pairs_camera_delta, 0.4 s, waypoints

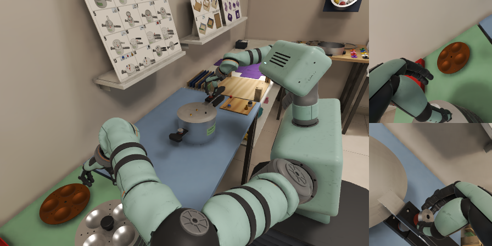R 139 -159 1125, 6 83 56, -81 -29 52, 18, tips 12 22 104, 21 52 105, 5 55 105. L -235 168 609, 5 83 56, 99 1 -10, 59, tips 12 -4 104, 18 -75 105, 3 -76 105. Base. Camera 685, -5 -83 -56

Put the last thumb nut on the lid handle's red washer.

R: position x=-1 y=+2 z=+1 grip=-15 thumb thumb_x=+0 thumb_y=+10 thumb_z=-3 index index_x=-1 index_y=-5 index_z=-2 middle middle_x=+0 middle_y=-5 middle_z=-2 | L: position x=+0 y=+0 z=+0 grip=+1 thumb thumb_x=+0 thumb_y=+0 thumb_z=+0 index index_x=+0 index_y=+0 index_z=+0 middle middle_x=+0 middle_y=+0 middle_z=+0 | base forward=+0 left=+0 turn_left=+0.0
